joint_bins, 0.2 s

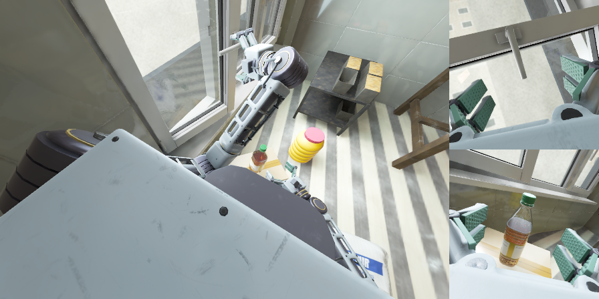R joints 3 33 -44 92 136 -21 65, 501 -13 512, 52 84 -17, 85 -52 0, 112. L joints 27 -5 -20 115 -70 -100 -47, 586 291 936, 47 84 -28, -8 -27 -96, 112. Torso joints 135. Camera 83 36 1206, 45 29 -84, 53 -85 0

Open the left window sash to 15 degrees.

128 128 128 128 128 128 128 254 128 127 125 128 126 125 128 255 128
